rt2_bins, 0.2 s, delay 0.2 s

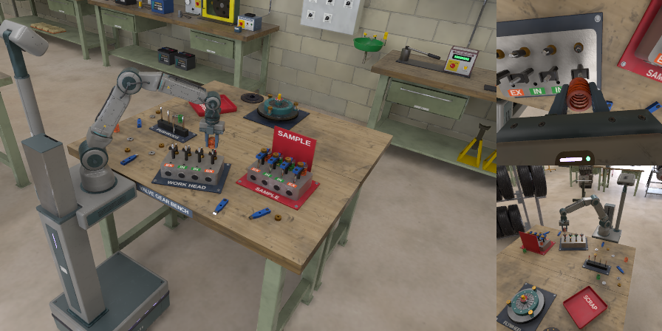R 435 -377 1157, -1 0 -100, 41 -91 -1, 33. Base. Camera -781 -1297 2050, 72 42 -55, 54 -84 6

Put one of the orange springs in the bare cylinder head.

0 142 134 125 128 128 128 202 128 128 128
